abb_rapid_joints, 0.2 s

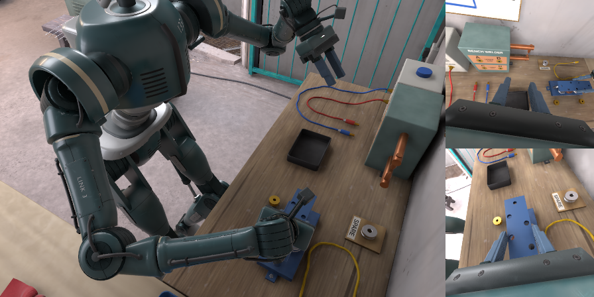R joints 49 34 -50 84 92 -73 122, 510 -81 92, -1 70 -71, 100 2 0, 52. L joints 39 48 -13 133 -127 101 33, 462 250 280, 69 -14 -71, -20 -98 0, 38. Torso joints 375. Base. Camera 596 -517 768, -37 59 -72, 86 52 -2
T_ROB_R: MoveAbsJ [49.2,33.5,-49.8,84.0,92.4,-73.5,121.9], vmax, fine, tool0;
T_ROB_R: g_MoveTo 51.9;
T_ROB_L: MoveAbsJ [38.7,47.7,-13.1,133.3,-127.4,100.6,33.0], vmax, fine, tool0;
T_ROB_L: g_MoveTo 37.8;
Set_torso [374.7];
Set_base [0.0,0.0,0.0];

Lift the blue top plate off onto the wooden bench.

T_ROB_R: MoveAbsJ [45.1,37.9,-49.1,93.4,91.7,-71.5,125.9], vmax, fine, tool0;
T_ROB_R: g_MoveTo 41.9;
T_ROB_L: MoveAbsJ [38.6,47.8,-13.0,133.4,-127.4,100.7,33.0], vmax, fine, tool0;
Set_base [-0.1,0.0,0.0];
